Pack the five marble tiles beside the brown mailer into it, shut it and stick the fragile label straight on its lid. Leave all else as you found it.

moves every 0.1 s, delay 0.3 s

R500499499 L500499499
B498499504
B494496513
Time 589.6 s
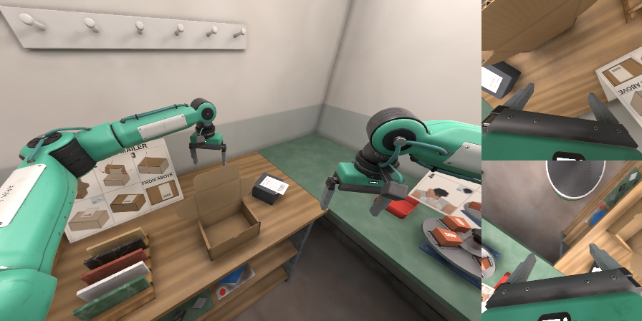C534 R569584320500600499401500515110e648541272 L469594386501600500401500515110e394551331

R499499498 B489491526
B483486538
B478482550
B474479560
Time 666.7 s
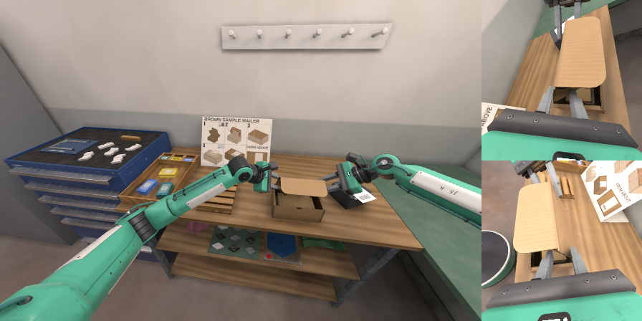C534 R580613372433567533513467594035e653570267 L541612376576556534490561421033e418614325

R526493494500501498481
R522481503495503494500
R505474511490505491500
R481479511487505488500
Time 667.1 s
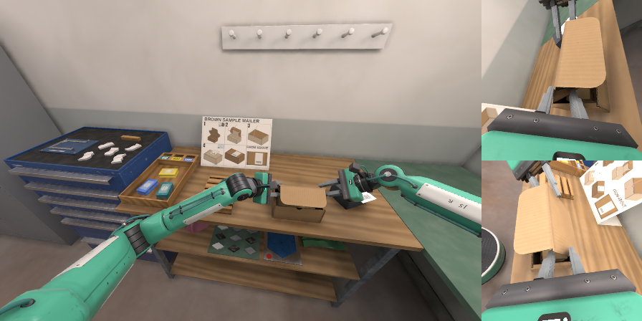C534 R582616369434564539513458590029e655571262 L541616373577545545492577436033e415621319

R463490505486504487490
R455496501487504487500e476478543
R456498499488504488500e473478543
R467503495492503492500
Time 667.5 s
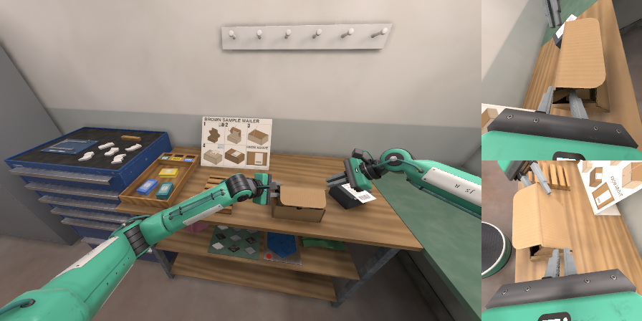C534 R585608372444576534514467594010e653565267 L541616373577545545492577437032e415621319

R481508491496501496500 L497500499500500500497
R493507492498500498500 L484498499
L471495497500500500483
R498499499500500500500 L472486484e474494495
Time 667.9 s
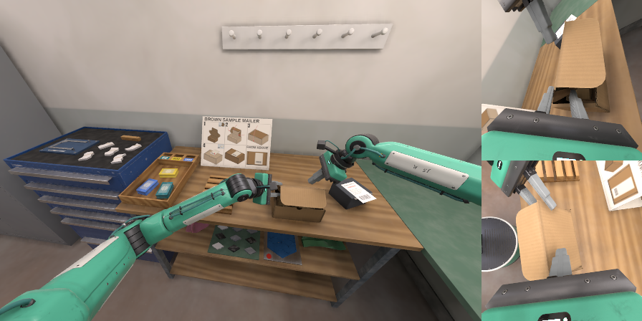C534 R568607372459588523514481597000e645556282 L541616373577545545492577437032e416621319

L483477470500500500486e484495497
L497474462e498498500
L509477464e511502503
L527487476e529505508
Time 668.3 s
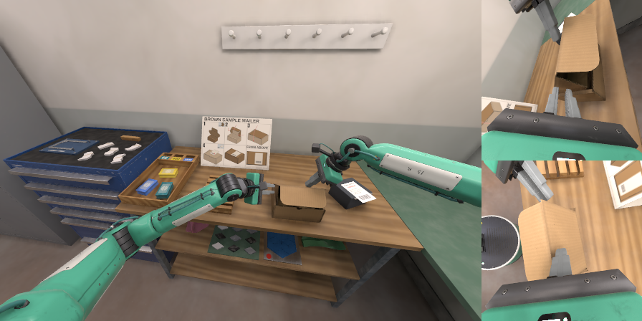C534 R566609370461589522514483597000e644556283 L532614371577545545492577437014e407619317

L540496487e542506510
L543501493e543506509
L535501495e536504506
L520500496
